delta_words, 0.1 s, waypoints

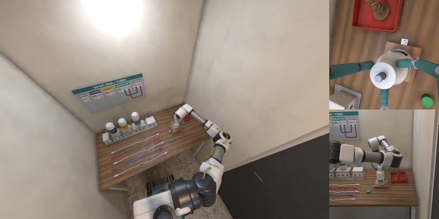R 123 1023 638, -3 94 35, 8 35 -93, 45, tips 0 -27 198, 26 15 199, -25 15 199. Base. Camera 1210, 0 79 61, 100 0 0

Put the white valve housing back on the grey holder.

R left 1 up 24 near 3 open 20t500488501i509505501m491505500 B500500500
